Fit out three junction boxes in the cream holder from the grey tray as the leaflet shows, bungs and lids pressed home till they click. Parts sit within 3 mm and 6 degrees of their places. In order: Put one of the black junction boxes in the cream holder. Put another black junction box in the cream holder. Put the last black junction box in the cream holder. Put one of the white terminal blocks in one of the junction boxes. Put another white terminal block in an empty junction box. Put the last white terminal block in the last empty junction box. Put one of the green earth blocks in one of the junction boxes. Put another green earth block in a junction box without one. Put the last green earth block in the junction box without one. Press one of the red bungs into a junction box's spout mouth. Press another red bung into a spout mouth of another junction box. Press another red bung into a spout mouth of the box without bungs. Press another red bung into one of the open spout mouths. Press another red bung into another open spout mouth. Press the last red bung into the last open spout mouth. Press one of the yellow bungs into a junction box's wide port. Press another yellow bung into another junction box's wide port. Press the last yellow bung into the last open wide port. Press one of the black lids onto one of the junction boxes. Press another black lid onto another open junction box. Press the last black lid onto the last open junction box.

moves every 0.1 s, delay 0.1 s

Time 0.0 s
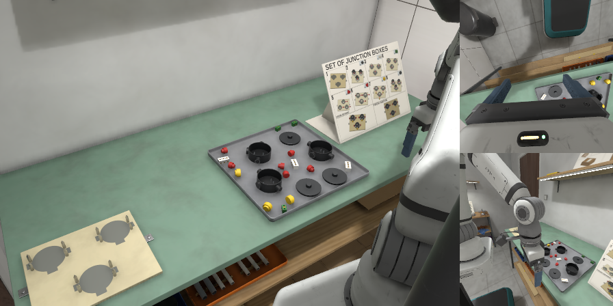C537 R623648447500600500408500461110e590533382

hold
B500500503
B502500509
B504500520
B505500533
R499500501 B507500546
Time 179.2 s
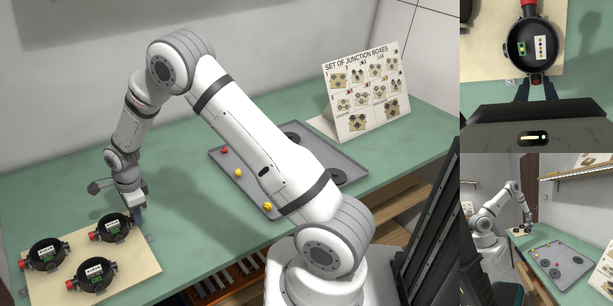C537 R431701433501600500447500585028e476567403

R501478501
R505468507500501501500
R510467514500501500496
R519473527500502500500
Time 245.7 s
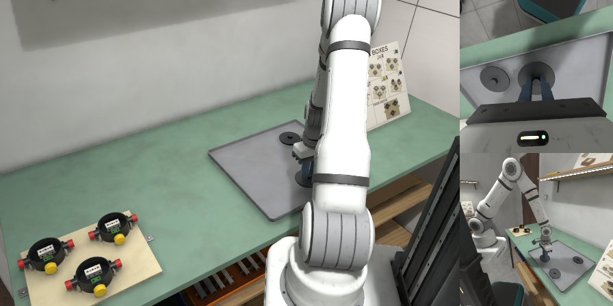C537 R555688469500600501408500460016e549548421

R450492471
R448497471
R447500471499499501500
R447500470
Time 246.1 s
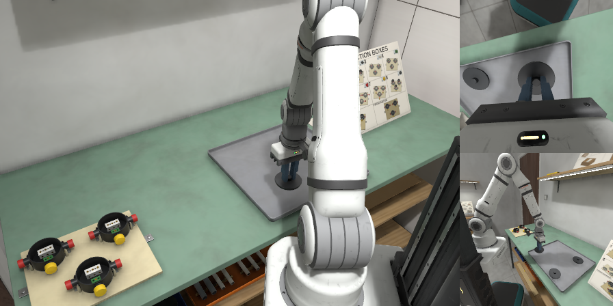C537 R535685457501600501409501459016e537543414

R447500470500499501500
R447500470500498501500
R447500470
R447500471
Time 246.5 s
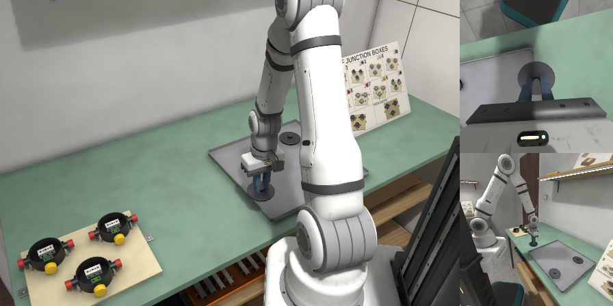C537 R514685445501600501410501456016e525541408

R448501470500499501500
R447501470
R447500470499499501500
R447500470499499501500
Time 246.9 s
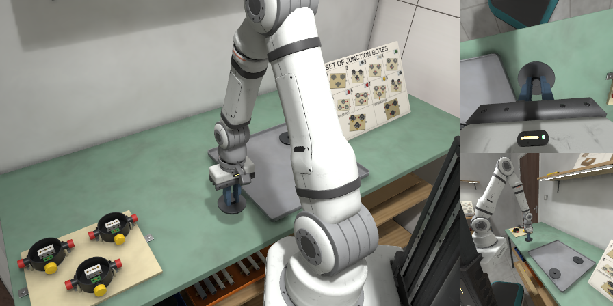C537 R493685433500600501410501455016e513541401

R447500470
R447500470500498500500
R447500470
R447500470
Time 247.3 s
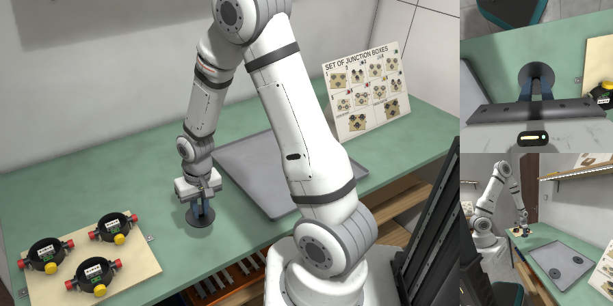C537 R472685420501600501411501453016e501543393

R446500471499499501500
R447501471
R447501470499499501500
R447500470500499501500
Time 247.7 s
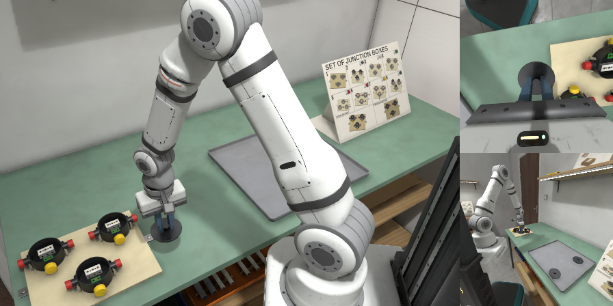C537 R452685408501600501412501453016e490546386

R447500470500498501500
R447500470
R448501471
R451502472499499500500
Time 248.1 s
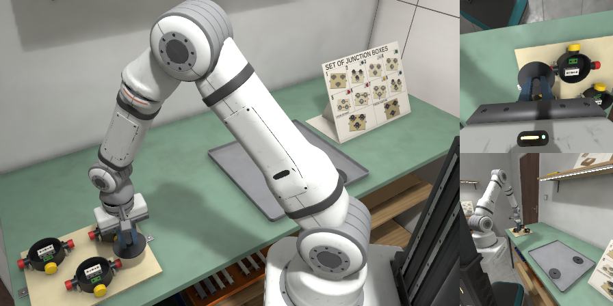C537 R430685396500600501413501451016e480551378

R459507477
R469509483500499501500
R483507491
hold
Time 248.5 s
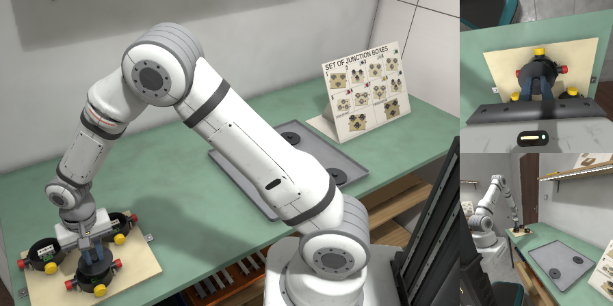C537 R415688387500600501414501450016e473557374

R500500500
hold
hold
hold
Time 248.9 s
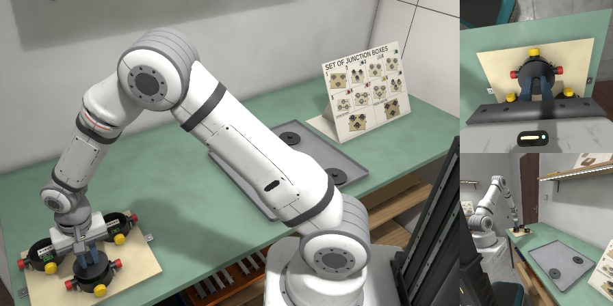C537 R415688387500600501414500450016e472558374

hold
R500505499
R500509499
R500511500
R500509500
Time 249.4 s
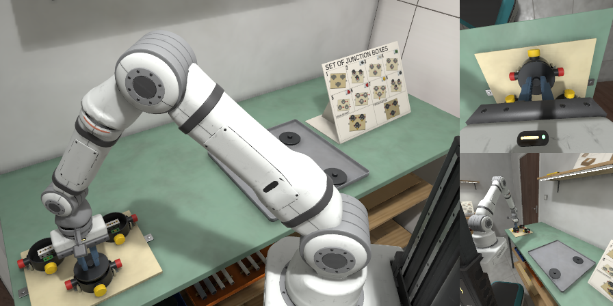C537 R415691387500600501414500450016e471559375

R501508500
R500508500
R500509500
R500509500
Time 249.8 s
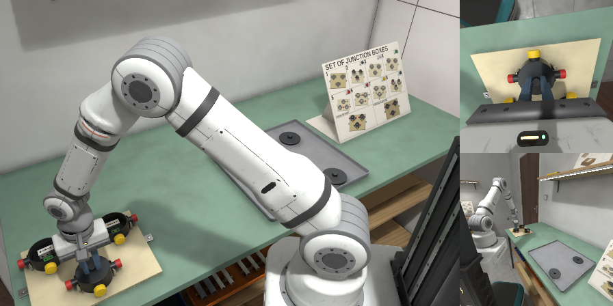C537 R415693387500600501414500450016e469561375

R500510500
R500509500
R500505500
R500501500
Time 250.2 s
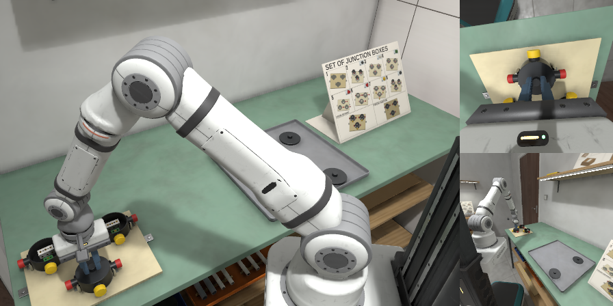C537 R415694387500600501414500450016e469561375

R501500499500499500500
R501500499500498500500
hold
R501500500
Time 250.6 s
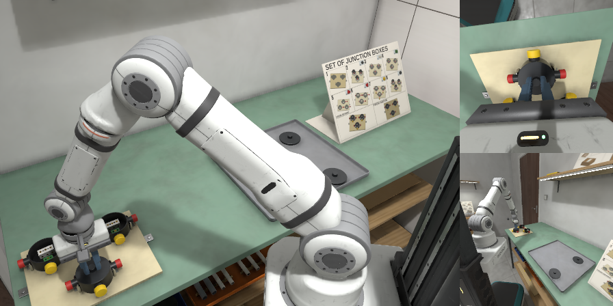C537 R415694386499600501414500448016e470561375

hold
hold
R500500500500500499514
hold
hold
